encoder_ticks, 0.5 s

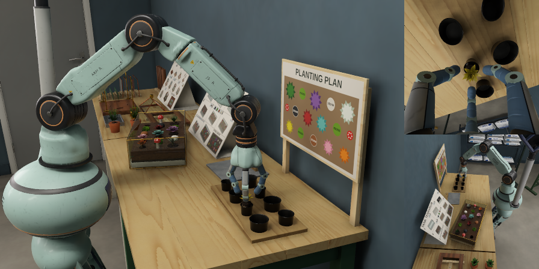R joints 32 44 87 3 46 23, 484 -301 85, 0 0 -100, 55 -84 0, 49, tips 0 -33 147, 28 16 147, -28 17 147. Torso joints 317. Base. Camera 60 -1293 626, 27 91 -32, 95 -30 -4
2407,2546,3034,2086,2569,2312,49,0,-33,147,28,16,147,-28,17,147,317,0,0,2048

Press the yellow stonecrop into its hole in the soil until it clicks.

2407,2551,3036,2086,2561,2311,42,0,-28,145,22,13,145,-23,13,145,317,0,0,2048
